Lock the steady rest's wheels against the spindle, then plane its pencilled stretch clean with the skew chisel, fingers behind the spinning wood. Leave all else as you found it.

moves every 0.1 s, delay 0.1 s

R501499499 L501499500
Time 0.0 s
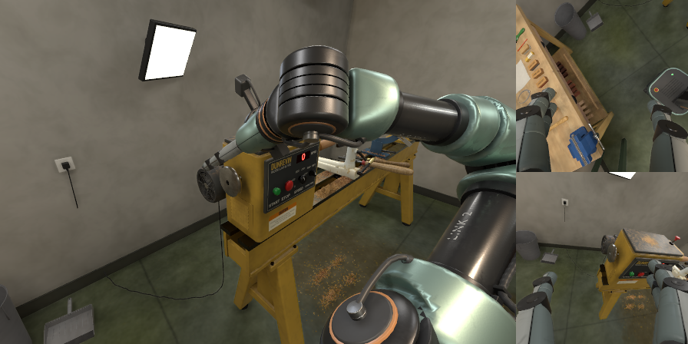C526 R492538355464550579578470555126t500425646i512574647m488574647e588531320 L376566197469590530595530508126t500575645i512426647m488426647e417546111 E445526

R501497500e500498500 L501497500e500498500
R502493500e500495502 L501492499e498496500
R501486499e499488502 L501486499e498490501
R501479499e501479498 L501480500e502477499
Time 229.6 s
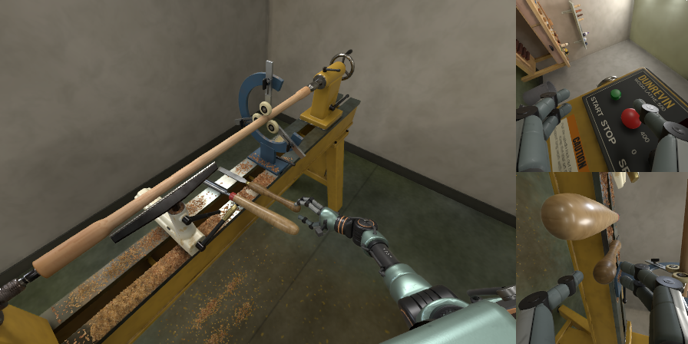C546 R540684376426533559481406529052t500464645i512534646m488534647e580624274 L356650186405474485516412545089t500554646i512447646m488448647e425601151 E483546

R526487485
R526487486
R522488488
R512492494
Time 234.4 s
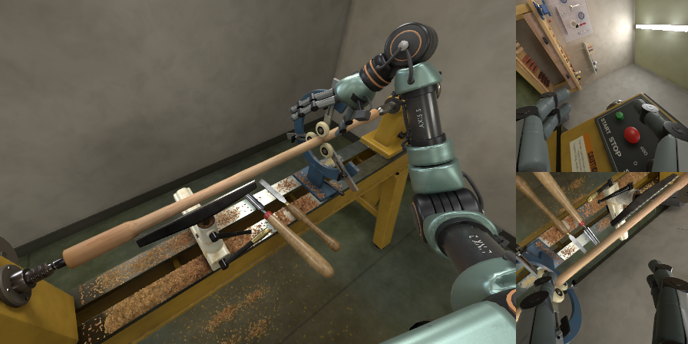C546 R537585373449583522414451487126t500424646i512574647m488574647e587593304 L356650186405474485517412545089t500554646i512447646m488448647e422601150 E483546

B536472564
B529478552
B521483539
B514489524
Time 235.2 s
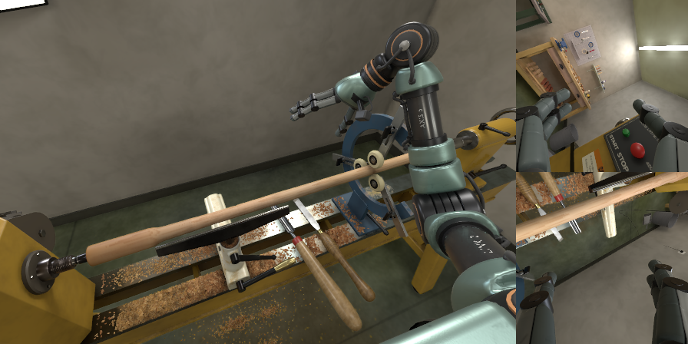C546 R538584372450583522414452486126t500424646i512574647m488574647e587593309 L356650186405474484516412545089t500554646i512447646m488448647e426601151 E483546

hold
hold
hold
hold
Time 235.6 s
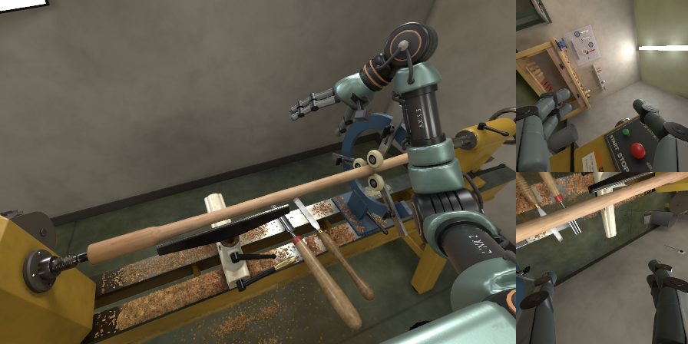C546 R537585373450583522414451487126t500424646i512574647m488574647e586593309 L356650186405474485516412545089t500554646i512447646m488448647e425601151 E483546

hold
R504507504501500498500
R509517513502500496500
R514528524501500495500
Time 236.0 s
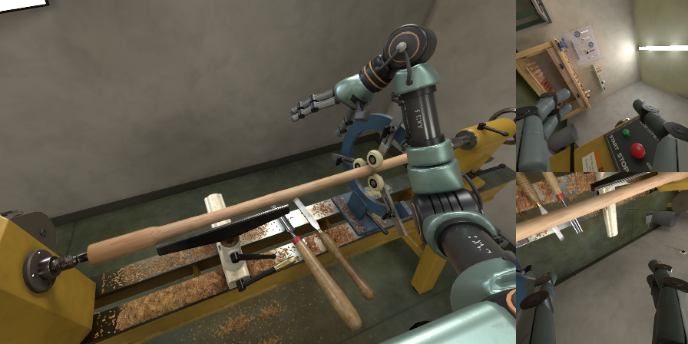C546 R539587375451584523413453486126t500424646i512574647m488574647e587594309 L356650187405474484516412545089t500554646i512447646m488448647e425601152 E483546

R518535530500500493500
R520540534499500492500
R520540533499499491500
R520542529498499490500
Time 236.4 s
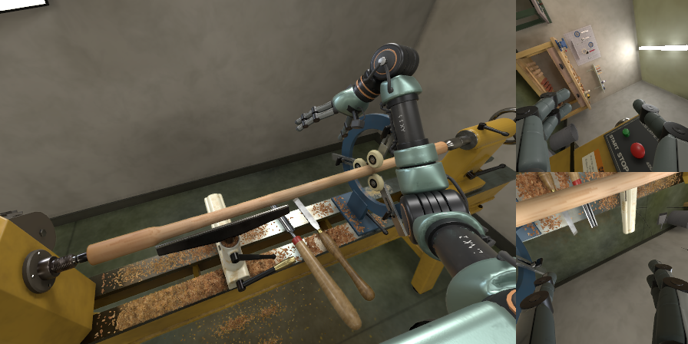C546 R546602387459589522409461486126t500424646i512574647m488574647e582595310 L356650186405474485516412545089t500554646i512447646m488448647e425601151 E483546

R519545524497500490500
R517549515496500491500
R514550508495500492500
R512547503495500492500
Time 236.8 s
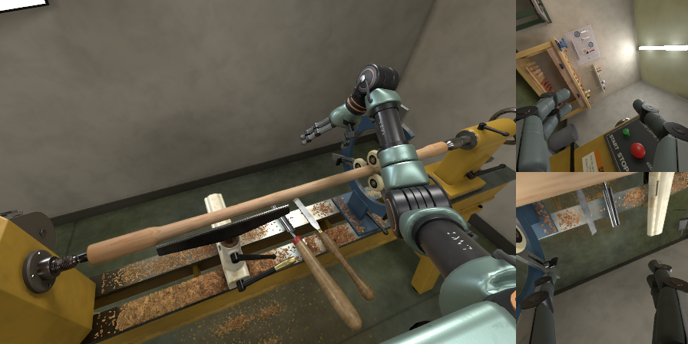C546 R554622396470594516405472487126t500424646i512574647m488574647e576595312 L356650186405474485516412545089t500554646i512447646m488448647e426601151 E483546

R507539502495499493500
R503531503496499494500
R499522505498499495500
R498513506499499496500
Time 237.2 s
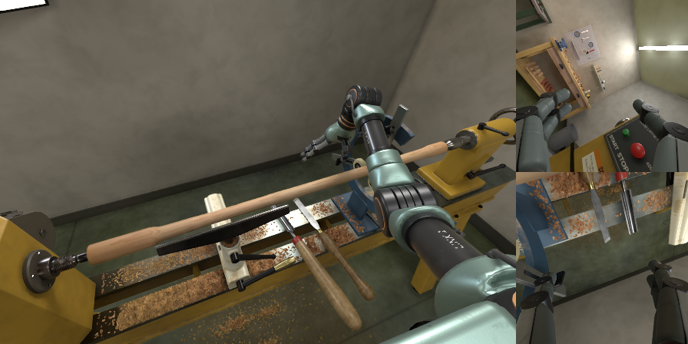C546 R556637397479597509403480487126t500424646i512574647m488574647e571595314 L356650186405474485516412545089t500554646i512447646m488448647e425601151 E483546

R496505507500498497500
R496501508501498498500
R496500508502498499500
R496501509503498500500t500501500
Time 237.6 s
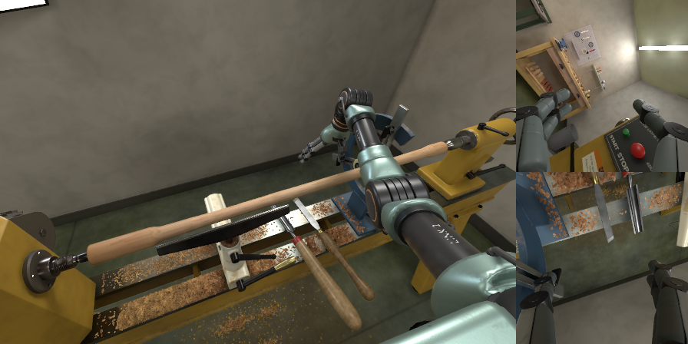C546 R555640401482598508402484485126t500424646i512574647m488574647e566593317 L356650186405474485516412545089t500554646i512447646m488448647e425601151 E483546

R497502509
R498499506t500502500
R499493502
R503487497500500500500
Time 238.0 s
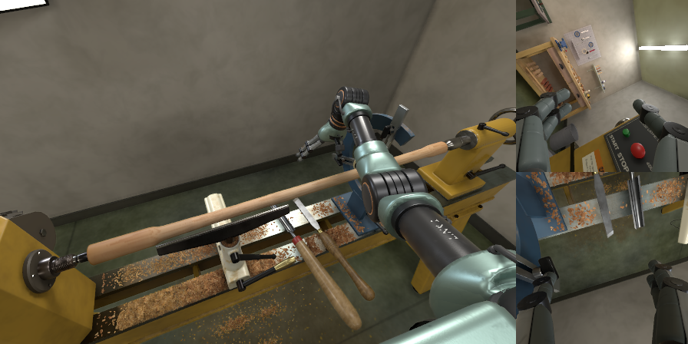C546 R554640404482598510403484484126t500425646i512574647m488574647e564590318 L356650186405474485516412545089t500554646i512447646m488448647e425601151 E483546

R506482493499500499500
R509485491498501499500t500499500
R509492491498501499500
R508502491498501499500
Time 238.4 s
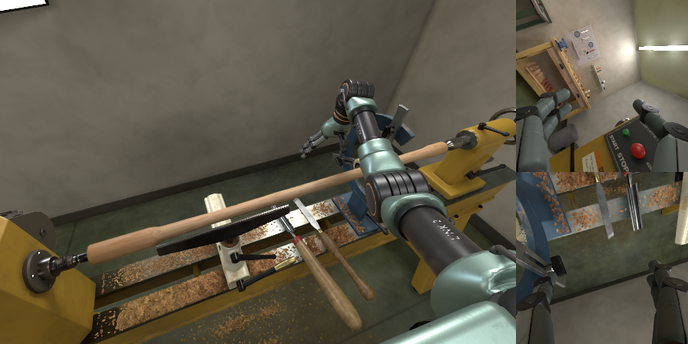C546 R556635402484598509402485485126t500425646i512574647m488574647e566590318 L356650186405474484516412545089t500554646i512447646m488448647e425601151 E483546

R507509492498501500500
R506510491499502500500
R506507489499502499500
R506501487499502499500
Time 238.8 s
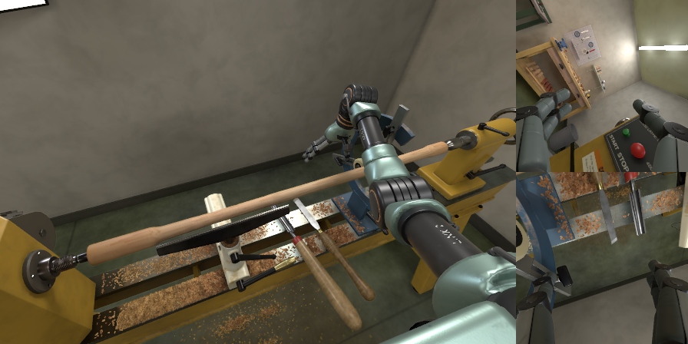C546 R559638398484599507402485487126t500425646i512574647m488574647e568593316 L356650186405474485516412545089t500554646i512447646m488448647e425601151 E483546

R506496486498501500500
R505494486498501500500
R505494487498501500500
R505495489498502500500
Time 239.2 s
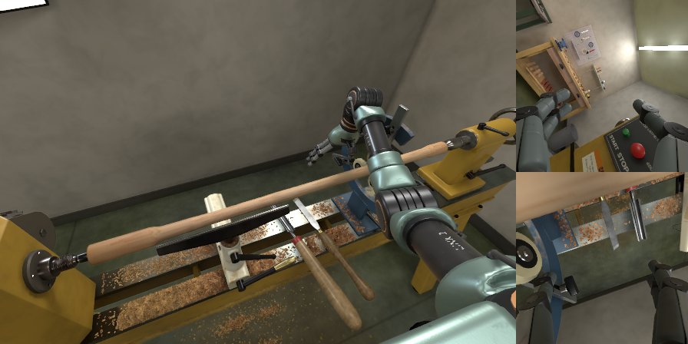C546 R561637392485599505402486489126t500425646i512574647m488574647e572597312 L356650186405474485516412545089t500554646i512447646m488448647e425601151 E483546

R504496491
R503498492
Rt500498499
hold
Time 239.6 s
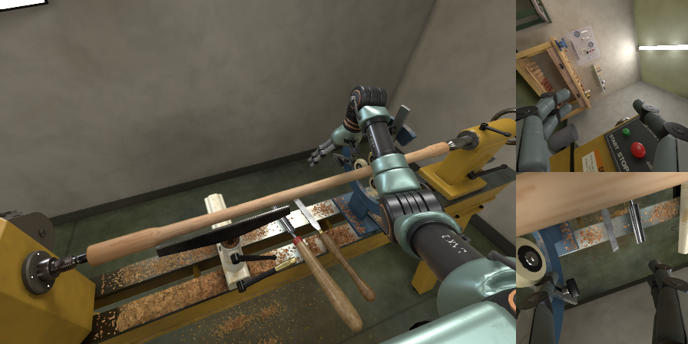C546 R562636390485599504402485489126t500427647i512574647m488574647e574597310 L356650186405474485516412545089t500554646i512447646m488448647e426601150 E483546

R503499496t500496498
R503501498
R503502500500502499500t500494497
R502503502t500493497
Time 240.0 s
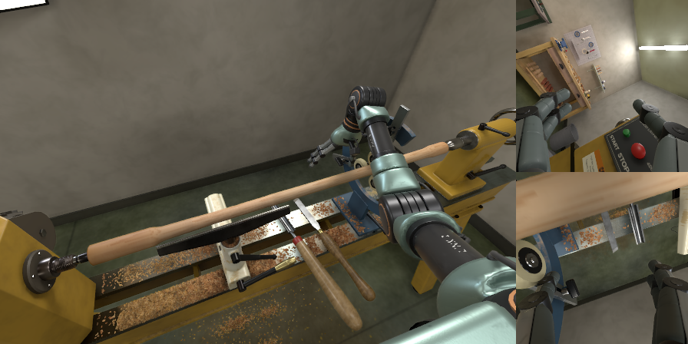C546 R562636391485599504402486489126t500429647i512574647m488574647e574597311 L356650186405474485516412545089t500554646i512447646m488448647e426601151 E483546

R500503504
R497502508501501501500t500493497
R493502511502500501500t500495497
R489502514502499501500t500500499
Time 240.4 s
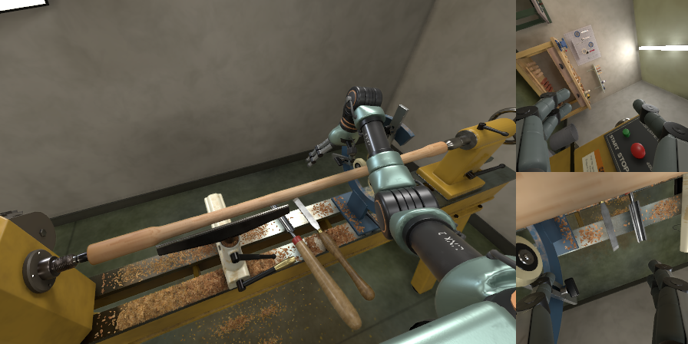C546 R560637394485599504402486490126t500422644i512574647m488574647e571596313 L356650186405474485516412545089t500554646i512447646m488448647e425601151 E483546

R486503514502498501500t500503502
R490505509
R496507503
R500509499
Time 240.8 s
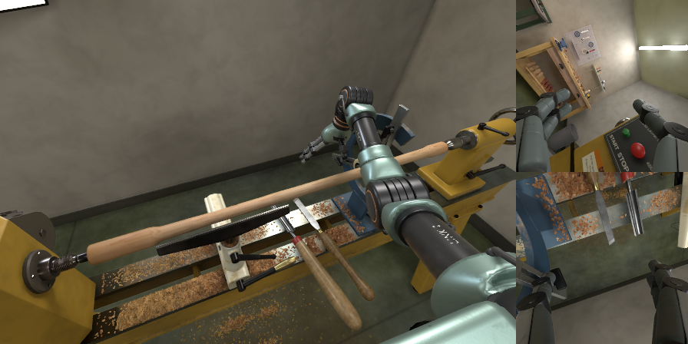C546 R556640398484599506402485488126t500424645i512574647m488574647e567593316 L356650186405474485516412545089t500554646i512447646m488448647e426601151 E483546

R501509498499500500500t500501500
R501510498
R500509499
R500510500501501501500
